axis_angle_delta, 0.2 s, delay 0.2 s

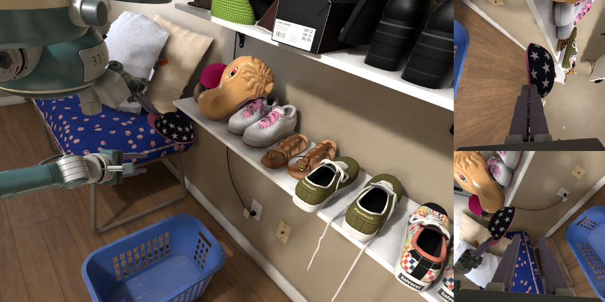R 249 -44 925, 32 84 -43, 10 -49 -87, 30. L 193 248 930, 80 -41 -45, 49 0 87, 1. Camera 498 -675 1421, -3 84 -55, 99 11 12

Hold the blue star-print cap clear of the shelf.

right position: -2.1 0.0 -1.0; rotation: 0.53 0.47 -0.71 17.1
left position: 2.4 -6.7 -2.3; rotation: -0.71 -0.19 -0.68 5.4; gripper: 0.0
